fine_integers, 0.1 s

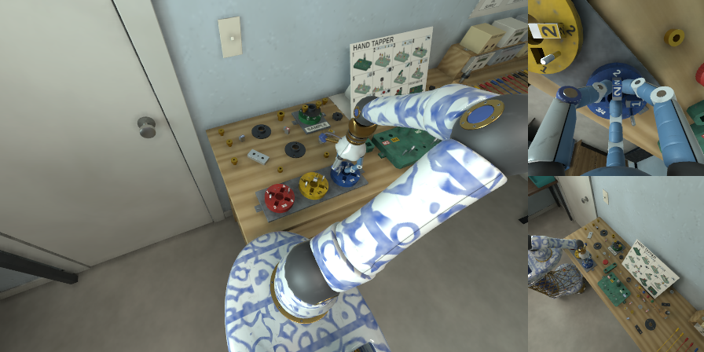R 346 -303 52, 4 -1 -100, 27 -96 2, 17, tips 0 -12 146, 12 8 146, -20 11 146. Base. Head -22 55. Camera 7 124 675, 53 -21 -82, -37 -93 0
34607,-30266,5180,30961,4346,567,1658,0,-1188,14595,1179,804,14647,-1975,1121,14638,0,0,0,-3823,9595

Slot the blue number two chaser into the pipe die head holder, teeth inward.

34584,-30357,4751,30966,4340,576,209,0,-563,14283,542,-48,14178,-2005,1186,14656,2,13,1,-3823,9595
